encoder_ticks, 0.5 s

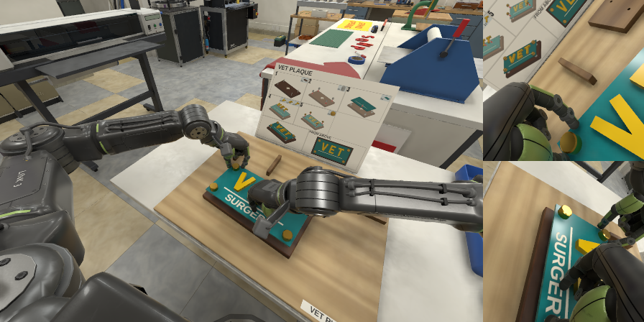R joints 92 16 -101 116 58 -53 51, 360 95 71, 1 0 -100, 49 87 0, 19, tips 15 23 125, 15 71 125, 6 44 75, -10 40 66, -21 39 60. L joints 75 63 -79 110 69 -55 21, 498 229 73, 0 1 -100, -87 49 0, 9, tips 1 -30 125, 30 -63 126, 6 -45 69, -10 -42 62, -21 -41 56. Torso joints 406. Base. Camera 95 33 528, 65 29 -70, 40 -92 0
3093,2234,897,3369,2710,1442,2629,19,15,23,125,15,71,125,6,44,75,-10,40,66,-21,39,60,2896,2759,1146,3298,2836,1425,2292,9,1,-30,125,30,-63,126,6,-45,69,-10,-42,62,-21,-41,56,406,0,0,2048

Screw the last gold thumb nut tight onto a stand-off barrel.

3073,2235,883,3368,2676,1450,2638,19,17,24,125,15,74,126,6,44,75,-10,40,67,-21,39,60,2896,2759,1146,3296,2839,1425,2290,0,16,-35,123,16,-57,124,6,-45,68,-10,-42,62,-21,-41,56,405,0,0,2048
